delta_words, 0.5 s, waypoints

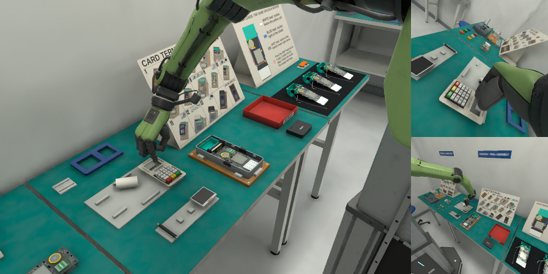R -136 560 709, 1 100 -1, -59 0 -81, 0, tips 26 49 82, 17 53 126, 6 44 80, -10 40 69. Base. Camera 1443, 0 57 82, 100 0 0

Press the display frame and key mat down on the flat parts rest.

R left 4 down 2 away 10 tipaway 1 cw 2 tipleft 1t495495498i500495499m500500494r500500498 B500500500
